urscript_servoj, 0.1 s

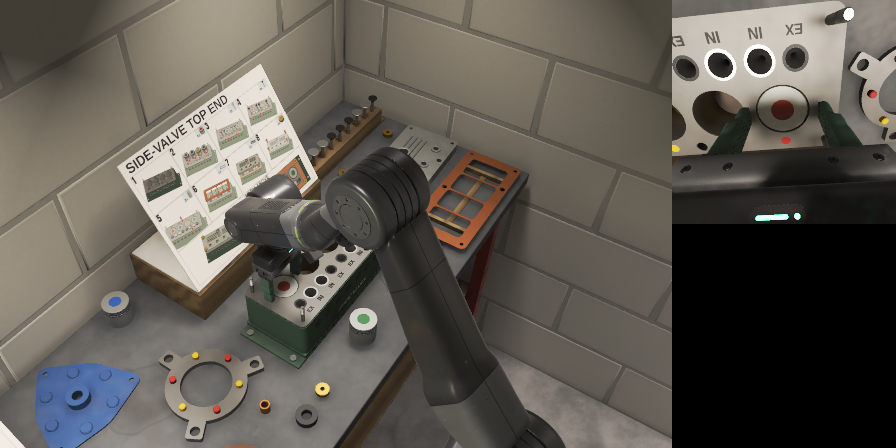R joints 13 46 76 0 58 -10, 584 -188 123, 0 0 -100, 6 100 0, 75. Torso joints 463. Base. Camera 67 485 1149, 35 -60 -71, -86 -51 0
servoj([0.2283, 0.7959, 1.3311, 0.0026, 1.0134, -0.1679])
rq_move(81)
set_torso([0.463])
set_base([0.000, 0.000, 0.0000])

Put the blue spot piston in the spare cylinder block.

servoj([0.2304, 0.7888, 1.3261, 0.0035, 1.0258, -0.1700])
set_base([0.000, 0.000, -0.0002])
